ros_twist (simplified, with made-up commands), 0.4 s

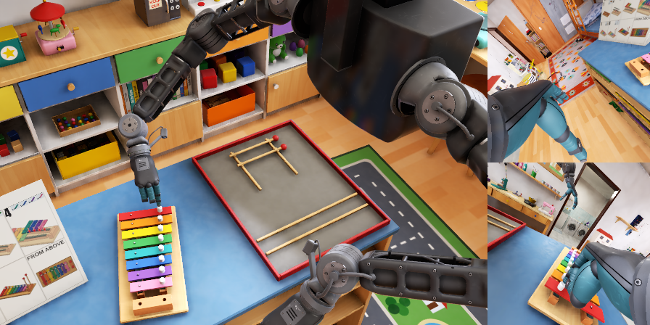R 451 -263 76, 1 34 -94, 26 91 33, 0, tips 21 44 80, 17 48 125, 6 44 75, -10 40 66. L 429 319 239, 0 0 -100, -100 0 0, 96, tips 15 12 123, 21 -106 124, 4 -106 125, -13 -107 122. Camera 716 664 1171, -36 -61 -71, -86 50 1

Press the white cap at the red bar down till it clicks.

right_twist: {linear: {x: -0.001, y: 0.001, z: -0.024}, angular: {x: 0.00, y: 0.00, z: 0.00}}
right_gripper: {position: 0.000}
right_thumb: {thumb_x: 0.000, thumb_y: 0.000, thumb_z: 0.000}
right_index: {index_x: 0.000, index_y: 0.000, index_z: 0.000}
right_middle: {middle_x: 0.000, middle_y: 0.000, middle_z: 0.000}
right_ring: {ring_x: 0.000, ring_y: 0.000, ring_z: 0.000}
left_twist: {linear: {x: 0.000, y: 0.000, z: 0.000}, angular: {x: 0.00, y: 0.00, z: 0.00}}
left_gripper: {position: 0.096}
left_thumb: {thumb_x: 0.000, thumb_y: 0.000, thumb_z: 0.000}
left_index: {index_x: 0.000, index_y: 0.000, index_z: 0.000}
left_middle: {middle_x: 0.000, middle_y: 0.000, middle_z: 0.000}
left_ring: {ring_x: 0.000, ring_y: 0.000, ring_z: 0.000}
